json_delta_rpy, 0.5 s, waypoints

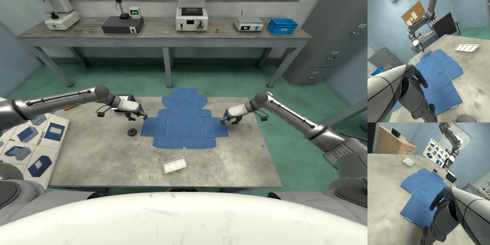R 541 -271 42, 0 10 -99, 1 99 10, 27, tips 15 21 122, 17 81 123, 6 47 80, -11 43 71. L 539 258 88, 0 -12 -99, -8 99 -12, 27, tips 15 -21 122, 17 -81 123, 7 -47 80, -11 -43 71. Base. Head 0 56. Camera 127 0 676, 56 0 -83, 0 -100 0

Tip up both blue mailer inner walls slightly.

{"right": {"position": {"x": 0.0, "y": 0.2, "z": 0.0}, "thumb": {"thumb_x": -0.2, "thumb_y": -0.1, "thumb_z": 0.8}, "index": {"index_x": 0.2, "index_y": 0.1, "index_z": -0.3}, "middle": {"middle_x": 0.0, "middle_y": 0.0, "middle_z": -0.1}, "ring": {"ring_x": 0.0, "ring_y": 0.0, "ring_z": -0.1}}, "left": {"position": {"x": 3.5, "y": -0.7, "z": -44.8}, "rotation": {"roll": 0.9, "pitch": -0.8, "yaw": -5.3}, "thumb": {"thumb_x": -0.7, "thumb_y": 1.2, "thumb_z": 0.3}, "index": {"index_x": -0.2, "index_y": -0.2, "index_z": 0.3}, "middle": {"middle_x": 0.0, "middle_y": 0.0, "middle_z": -0.6}, "ring": {"ring_x": 0.5, "ring_y": 0.5, "ring_z": 0.5}}, "base": {"forward": -0.2, "left": -0.3, "turn_left": 0.0}, "head": {"pan": -0.3, "tilt": -0.1}}
